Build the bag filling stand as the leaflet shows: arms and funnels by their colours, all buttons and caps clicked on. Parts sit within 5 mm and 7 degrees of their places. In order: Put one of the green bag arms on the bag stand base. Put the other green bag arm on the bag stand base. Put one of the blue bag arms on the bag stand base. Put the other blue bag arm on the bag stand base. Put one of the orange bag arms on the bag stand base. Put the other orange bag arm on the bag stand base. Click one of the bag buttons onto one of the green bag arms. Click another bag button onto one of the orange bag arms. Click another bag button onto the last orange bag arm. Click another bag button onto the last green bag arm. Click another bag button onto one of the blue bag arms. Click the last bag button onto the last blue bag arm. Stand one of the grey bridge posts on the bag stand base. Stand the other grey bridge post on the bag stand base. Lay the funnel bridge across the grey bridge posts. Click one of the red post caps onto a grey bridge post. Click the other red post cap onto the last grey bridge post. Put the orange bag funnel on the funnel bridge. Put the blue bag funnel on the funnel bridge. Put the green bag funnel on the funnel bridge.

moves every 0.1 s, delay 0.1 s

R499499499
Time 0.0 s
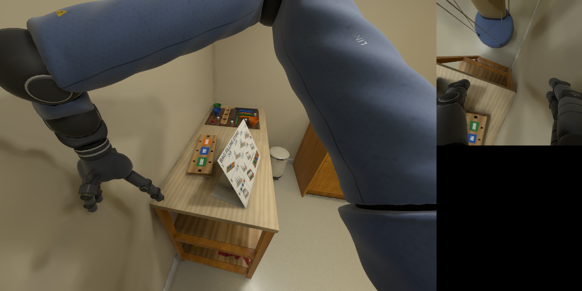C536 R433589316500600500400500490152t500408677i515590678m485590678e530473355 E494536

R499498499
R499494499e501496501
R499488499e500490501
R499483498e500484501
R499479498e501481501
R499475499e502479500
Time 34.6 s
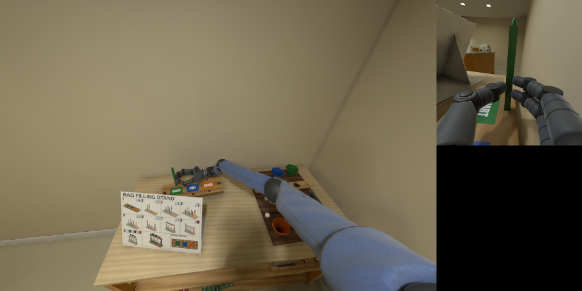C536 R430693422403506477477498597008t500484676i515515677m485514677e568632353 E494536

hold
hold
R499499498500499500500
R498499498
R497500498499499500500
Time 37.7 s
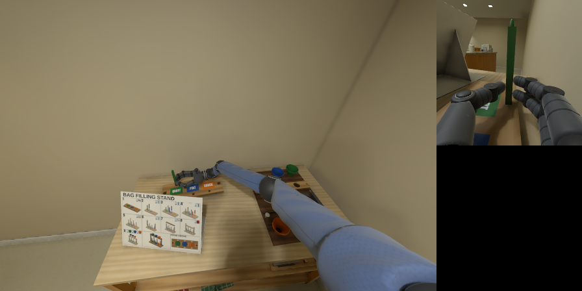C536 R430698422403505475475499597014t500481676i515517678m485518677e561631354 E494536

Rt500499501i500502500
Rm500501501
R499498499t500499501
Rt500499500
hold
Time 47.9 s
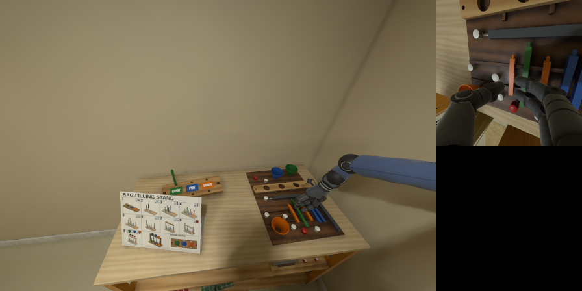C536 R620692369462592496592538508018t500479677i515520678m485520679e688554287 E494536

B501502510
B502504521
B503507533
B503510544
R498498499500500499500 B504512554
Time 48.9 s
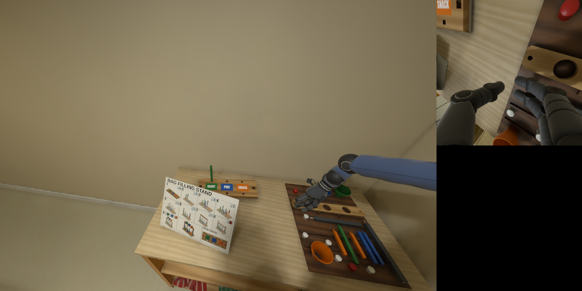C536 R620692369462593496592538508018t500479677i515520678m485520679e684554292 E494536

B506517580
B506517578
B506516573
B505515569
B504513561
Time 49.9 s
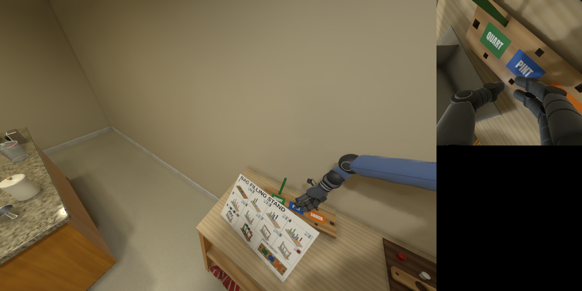C536 R621692369463593496592538508018t500479677i515520678m485520679e689554286 E494536

hold
hold
hold
hold
E498500
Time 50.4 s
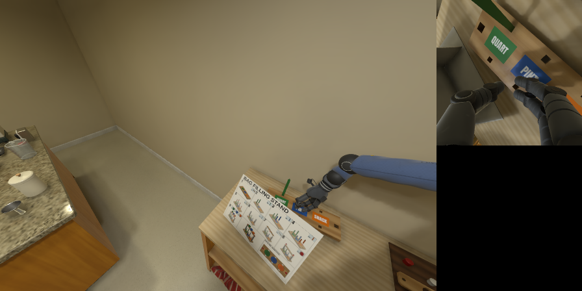C536 R620692369462593496592538508018t500479677i515520678m485520679e688554287 E494536

R499498499 E484504
E457511
E423519
E390527
E367533
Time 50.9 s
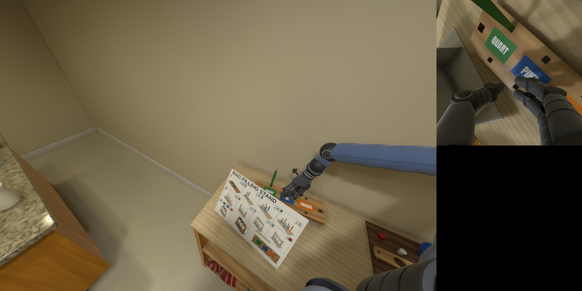C538 R599691385463593491590538521018t500479677i515520678m485520679e678553313 E486538

E356536
E359535
E375531
E402524
E438516
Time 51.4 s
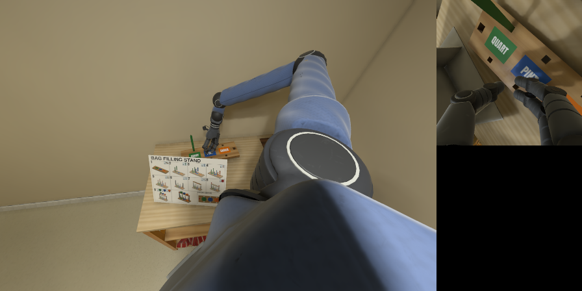C549 R473688416479593469554538575018t500479677i515520678m485520679e580550413 E444549

hold
hold
hold
hold
hold
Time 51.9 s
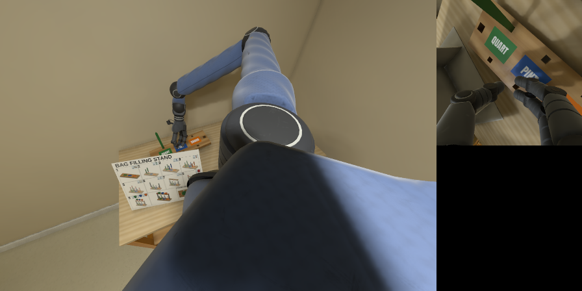C552 R435687407486593465537538585018t500479677i515520678m485520679e540549427 E432552

hold
R512496493500501499500
R525492487499504498500
R541489480497513495500
R552487476495521490500
R558488477493529485500
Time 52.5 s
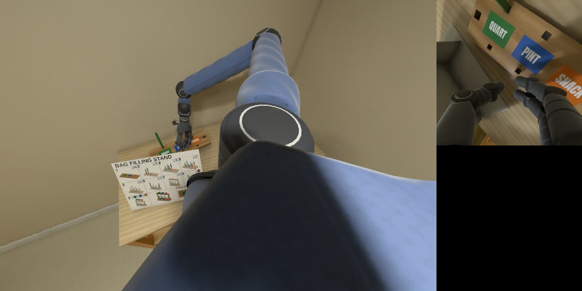C552 R448684401486592464550538578018t500479677i515520678m485520679e551549425 E432552

R559490482491534482500
R559493488491536481500
R561495493492536480500e547504480
R561495496492535480500e546505478
R562496499492535479500e544504476
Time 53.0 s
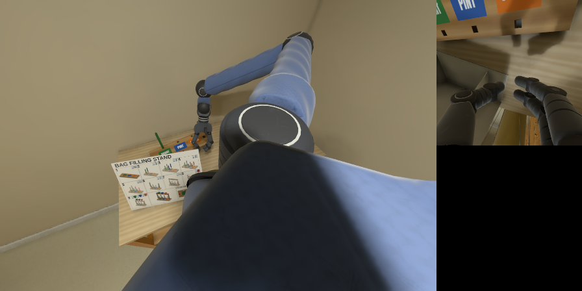C552 R479680394491590458594521527018t500479677i515520678m485520679e578550415 E432552

R563497501493535478500e539501477
R563499502494535477500e536501477
R562498504494534477500e532500478
R562499506495534477500e530499478
R562499507495534476500e526497479
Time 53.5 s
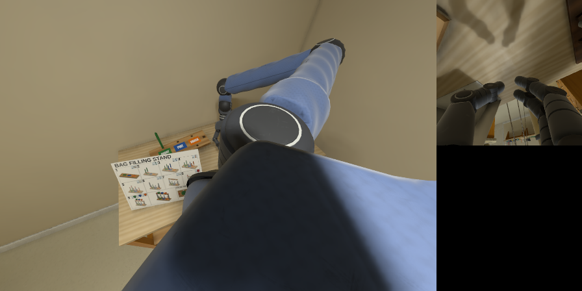C552 R512679395496587451591483463018t500479677i515520678m485520679e601552401 E432552

R562500507495534475500e521497482
R562499508496533475500e518496485
R561499509497532475500e515495487
R562500510497533474500e511493491
R562501511497533473500e507495494
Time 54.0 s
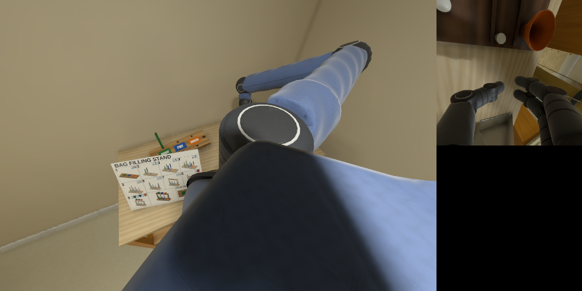C552 R545679399501584445538449423018t500479677i515520678m485520679e615550389 E432552

R561501513498532473500e502490499
R560501515499531472500e497486506
R558500518499530472500e490484512
R557501521499530472500e483487517
R555502526500530471500e476490523
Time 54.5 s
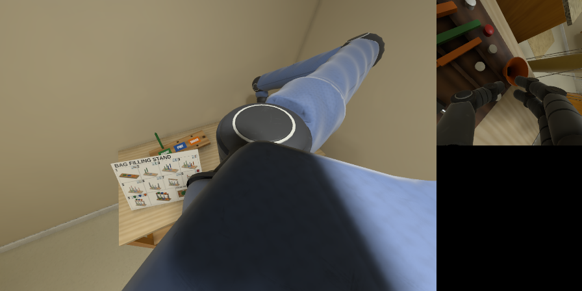C552 R581680408507578438456447427018t500479677i515520678m485520679e616542388 E432552

R553504530501529472500e470495527
R552508533501525475500e466502531
R549511533501519480500e461510533
R535517525501510488500e458509534
R519523514501503494500e457509531
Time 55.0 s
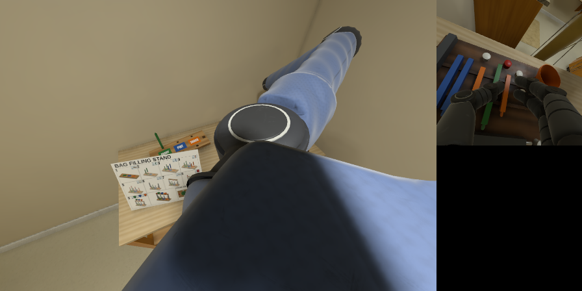C552 R605685422510575435416471454018t500479677i515520678m485520679e605542397 E432552

R507519505e465506524
R501512501e476505516
R500506499e483503512
R499503498e484503509
R500501498
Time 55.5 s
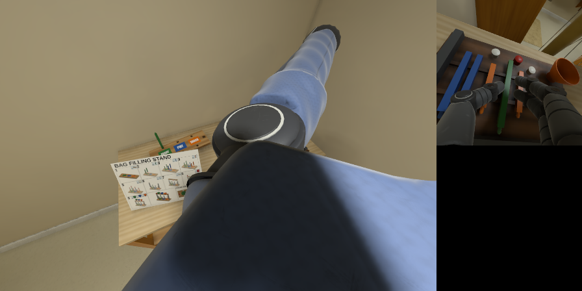C552 R609693424512575435415474454018t500479677i515520678m485520679e593543406 E432552

hold
hold
hold
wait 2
R498498498
hold
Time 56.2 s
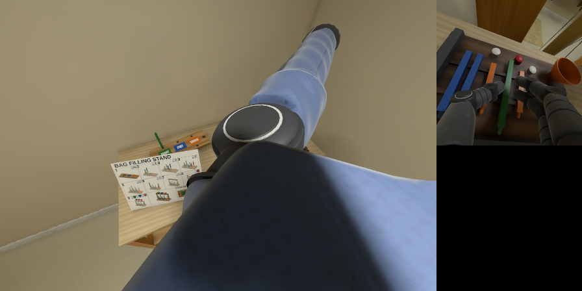C552 R609693424513575435415474454018t500479677i515520678m485520679e593542406 E432552

hold
R499499499
hold
hold
hold
hold
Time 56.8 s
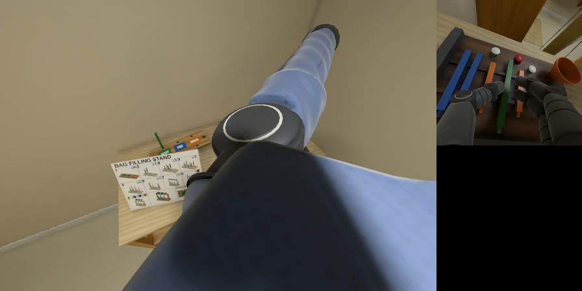C552 R608693424513575435415474454018t500479677i515520678m485520679e592542406 E432552

hold
R499500499498498500500
R498501500496496501500
R497503502495495501500
R499504502495495500500e459516524
R497505501494494500500
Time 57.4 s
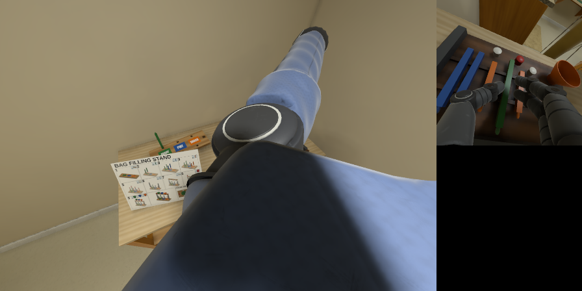C552 R608694425515571432418471451018t500479677i515520678m485520679e586545410 E432552

R498506500494494500500
R498509500496496500500
R499511499498498500500
R500508498
hold
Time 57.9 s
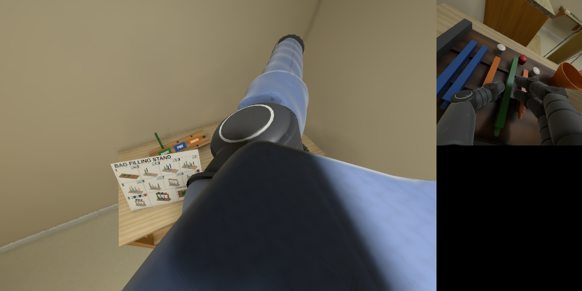C552 R608700426520566428422466448017t500481676i515520678m485520679e571552418 E432552

hold
Rt500497501
hold
Rt500497501
R500500498
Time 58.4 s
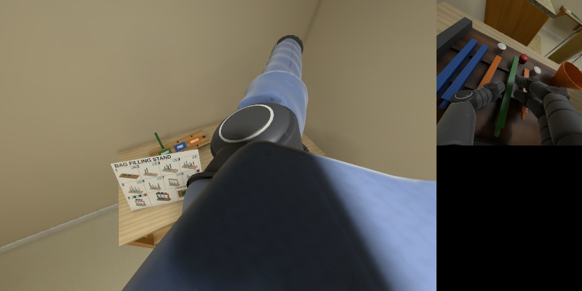C552 R607700426520566428422467447018t500479677i515520678m485520679e570553418 E432552

R501502498
R501503498
R500502499
R499501499t500499500
R499498499t500499500
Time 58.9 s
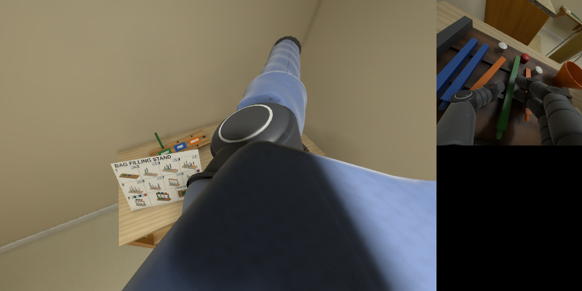C552 R608702426520566428422467448018t500479677i515520678m485520679e569554419 E432552

hold
R499498499
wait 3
R498498499t500504500i500496500m500494499
hold
Rt500505500i500496500m500494500
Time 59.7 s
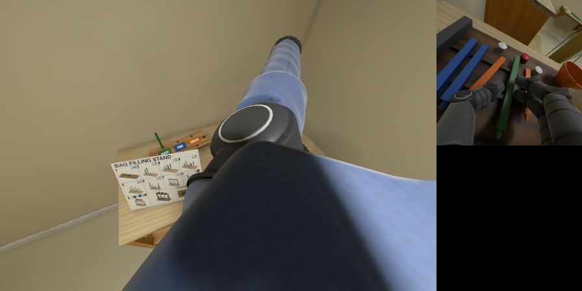C552 R608701426520566428422467447017t500480676i515519678m485519678e569554418 E432552

R500498499t500504500i500495500m500495500
Rt500502500m500495500
Rt500499500i500495500m500500499
Ri500495500
Ri500495500
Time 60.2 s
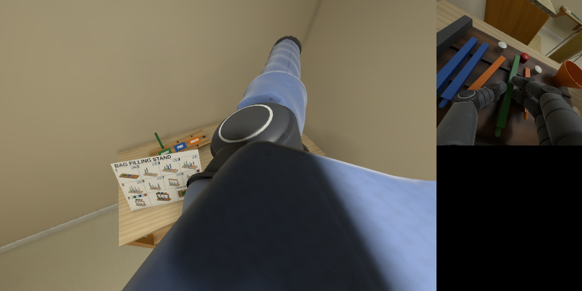C552 R607701426520566428422467447008t500483677i515512678m485514678e569554418 E432552

Rt500501500i500499500
Rt500506498i500498499m500496499
Rt500509497i500496498m500493498
hold
Rm500492498
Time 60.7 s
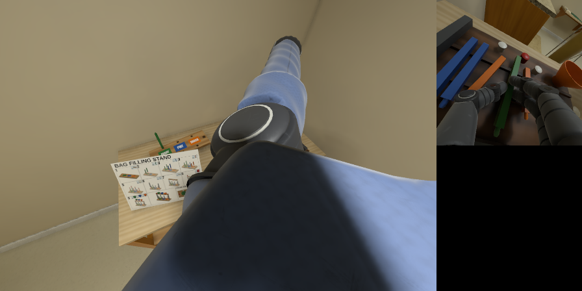C552 R607701426520566428422467447003t500485676i515508677m485514678e569554418 E432552

Rt500507497i500497499m500490497
Rt500509496i500496498m500489496
Rt500510496i500495498m500488496
Rt500511495m500488495
hold
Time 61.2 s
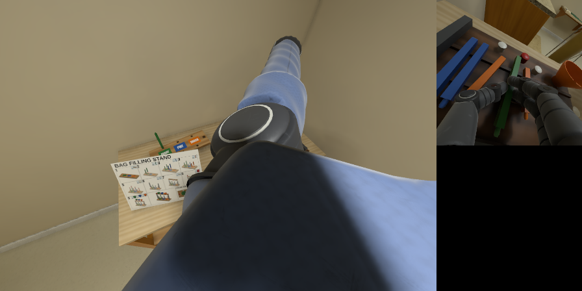C552 R607701426520566428422466447001t500486676i515505676m485514678e569554418 E432552

Rm500487495
R501498498
hold
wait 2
R500496499t500512495
R500492499m500486495
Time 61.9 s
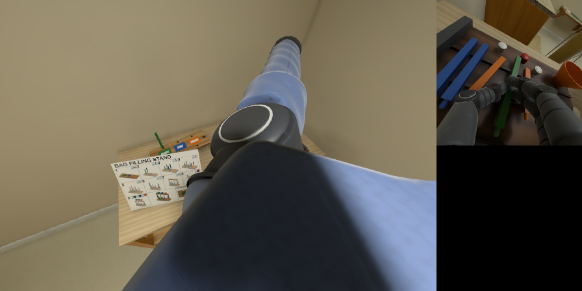C552 R608701426520566428422466447000t500486676i515505676m485514678e569554418 E432552

R501488498m500486494
R501486497t500512495i500496498m500485494
R500487498i500496498
R500490498m500484493
R500494498
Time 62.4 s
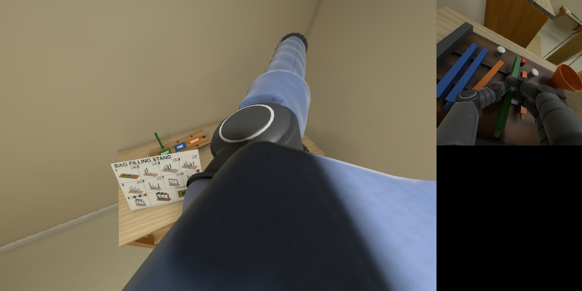C552 R608696426520566428422467447000t500487676i515501674m485514678e573551417 E432552

R499497499
hold
hold
R499485497
R496472497500499500500e505486499
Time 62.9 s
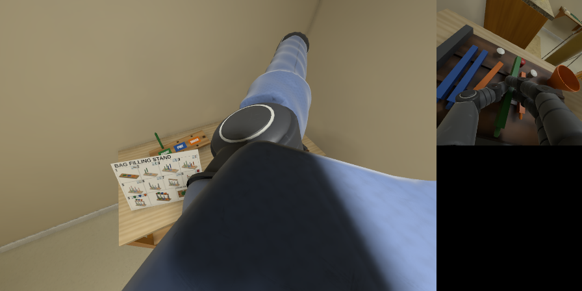C552 R608695426520566428422467447000t500487676i515501674m485514678e574550416 E432552

R484463494500498503500
R469457491499497506500e512472493
R459455490499495511500t500514494i500496498m500482492e519474489
R452459488498492517500e518477488
R446463488498490521500e516479488
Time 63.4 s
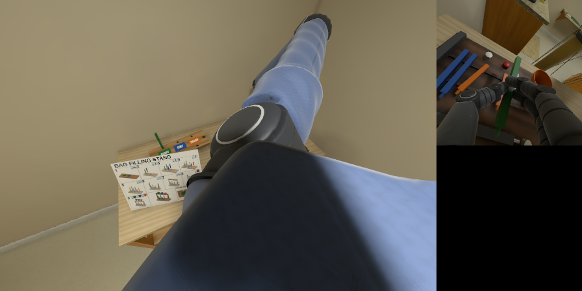C552 R596677424519568429428461443000t500487676i515501674m485514678e586535410 E432552

R442468487499489521500e511484491
R438474486499489522500
R436480485500489522500
R434485485501489522500
R434488486501489522500e503506499
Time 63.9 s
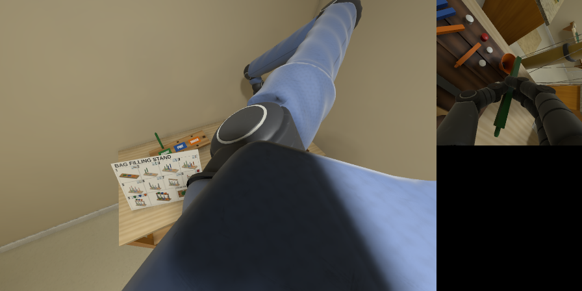C552 R565662418507573432461440431000t500487676i515500674m485514678e596524402 E432552

R433491485502488521500e501510501
R433493485503488521500e502512501
R432494485504488521500
R433496485504488521500
R433498485505488521500
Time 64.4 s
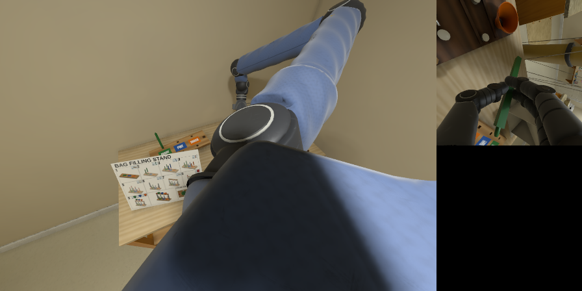C552 R530658412494577437501437423000t500487676i515500674m485514678e599527401 E432552

R433498485506488521500e491514507
R433499484506487521500e490516509
R434499484507487520500e487516510
R433499485508488520500
R433499485508488520500
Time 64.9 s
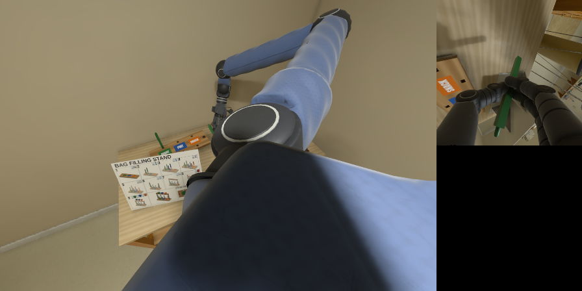C552 R495658405481579442541453422000t500487676i515500674m485514678e594533405 E432552

R434499485509487519500
R433500485510487519500
R433500484510487518500
R434501485510487518500
R434501485511487518500
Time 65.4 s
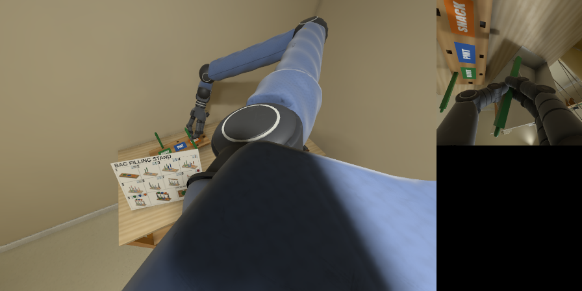C552 R459658398469580449570483431000t500487676i515500674m485514678e582540413 E432552

R434502484512488518500t500513494m500481491
R436506484511490515500
R440512486508492511500
R455520490505495507500
R474526493e473512508
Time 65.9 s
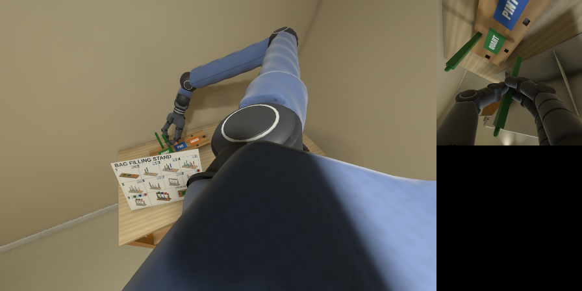C552 R425661392458579455584515447000t500487676i515500674m485514678e562549422 E432552

R491524497e485505504
R499516498501500501500
R501509498
R501504498
hold
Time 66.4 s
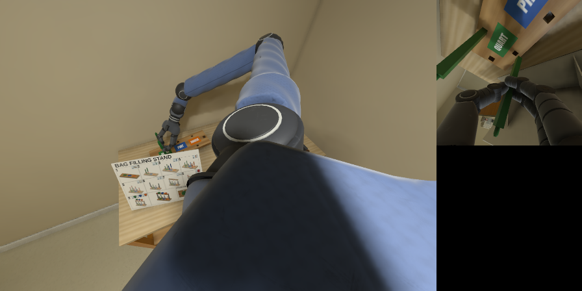C552 R419672390457579456584518450000t500487676i515500674m485514678e554553424 E432552

hold
hold
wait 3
Rt500512495m500481491
R500499499
R499500501500501502500
